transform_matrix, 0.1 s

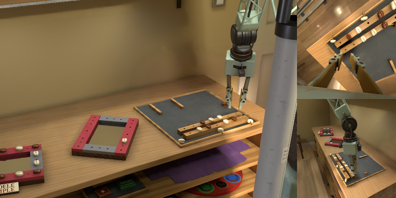R 796 -417 858, 14 -12 -98, 66 75 1, 32. Camera -496 745 1681, 79 -44 -43, -48 -88 1
matrix: -0.734 0.664 0.140 0.796 0.654 0.748 -0.118 -0.417 -0.183 0.005 -0.983 0.858; gripper: 0.032

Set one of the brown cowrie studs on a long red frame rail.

matrix: -0.764 0.624 0.164 0.796 0.610 0.781 -0.131 -0.438 -0.210 0.000 -0.978 0.850; gripper: 0.035
